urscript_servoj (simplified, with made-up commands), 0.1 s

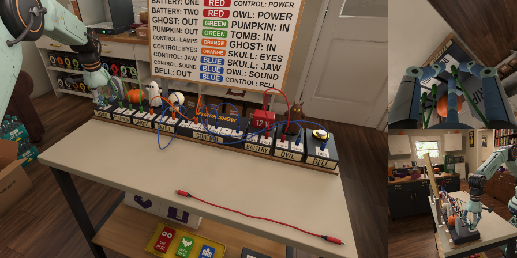R joints -24 38 69 -5 52 11, 587 267 78, 18 8 -98, 95 25 20, 31, tips 0 -23 146, 20 12 146, -20 12 146. Torso joints 200. Base. Camera -40 -362 491, 77 30 -56, 36 -93 0
servoj([-0.4216, 0.6708, 1.2034, -0.0931, 0.9021, 0.2005])
rq_move(199)
set_thumb([0.000, -0.023, 0.146])
set_index([0.020, 0.012, 0.146])
set_middle([-0.020, 0.012, 0.146])
set_torso([0.200])
set_base([0.000, 0.000, 0.0000])

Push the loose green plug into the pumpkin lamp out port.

servoj([-0.4302, 0.5437, 1.4695, -0.1499, 0.6309, 0.2582])
rq_move(197)
set_thumb([0.000, -0.024, 0.146])
set_index([0.021, 0.012, 0.147])
set_middle([-0.021, 0.012, 0.146])
